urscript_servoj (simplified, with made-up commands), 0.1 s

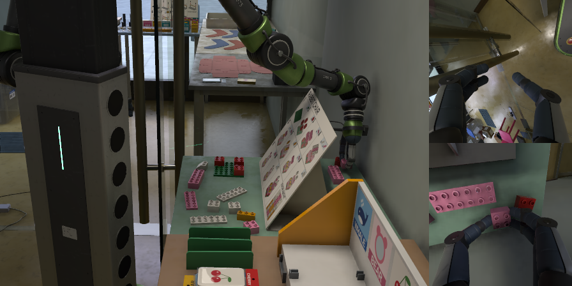R joints 42 33 39 -26 -88 -57, 458 -600 797, 16 6 -99, 93 33 17, 25, tips 0 -20 144, 12 22 146, -12 22 146. L joints -12 -28 119 0 -99 0, 336 166 862, 52 -11 -85, -83 18 -53, 41, tips 0 29 145, 12 -28 147, -12 -28 147. Torso joints 724. Base. Camera -1048 -775 1436, 85 36 -37, 40 -92 2
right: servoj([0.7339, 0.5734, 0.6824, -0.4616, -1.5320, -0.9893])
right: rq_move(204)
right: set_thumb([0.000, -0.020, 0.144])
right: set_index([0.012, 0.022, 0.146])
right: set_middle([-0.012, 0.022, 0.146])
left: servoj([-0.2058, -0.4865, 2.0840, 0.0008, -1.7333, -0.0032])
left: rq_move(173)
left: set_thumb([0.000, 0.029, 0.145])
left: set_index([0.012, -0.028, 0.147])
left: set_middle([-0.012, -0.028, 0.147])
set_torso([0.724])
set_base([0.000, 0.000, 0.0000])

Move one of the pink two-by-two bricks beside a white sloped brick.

right: servoj([0.6801, 0.5597, 0.7817, -0.4536, -1.6775, -0.9176])
right: rq_move(234)
right: set_thumb([0.000, 0.011, 0.127])
right: set_index([0.012, -0.006, 0.135])
right: set_middle([-0.012, -0.004, 0.135])
left: servoj([-0.2051, -0.4856, 2.0831, 0.0009, -1.7334, -0.0039])
left: rq_move(172)
left: set_thumb([0.000, 0.029, 0.146])
left: set_index([0.012, -0.029, 0.146])
left: set_middle([-0.012, -0.029, 0.146])
